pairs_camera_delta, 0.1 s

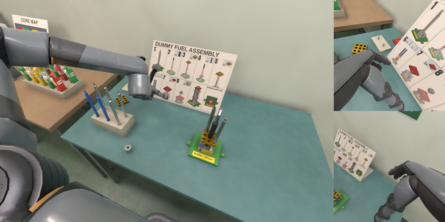R 409 -89 262, -25 61 75, 22 -72 66, 96, tips 17 -13 122, 29 106 123, 6 107 125, -18 107 121. L -49 -79 691, 59 22 78, 73 25 -63, 67, tips 17 10 123, 29 -102 125, 6 -44 75, -13 -40 67. Base. Head 22 47. Camera 563, 0 -68 -74

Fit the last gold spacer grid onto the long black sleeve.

R: position x=+0 y=+0 z=+0 thumb thumb_x=+0 thumb_y=+0 thumb_z=+0 | L: position x=-18 y=-12 z=+19 rotation rx=-0.4 ry=-7.5 rz=-6.0 grip=+1 thumb thumb_x=+0 thumb_y=+0 thumb_z=+0 index index_x=+0 index_y=+0 index_z=+1 middle middle_x=+0 middle_y=+0 middle_z=+0 ring ring_x=+0 ring_y=+0 ring_z=-1 | base forward=+0 left=+0 turn_left=+0.0 | head pan=-0.1 tilt=+0.0
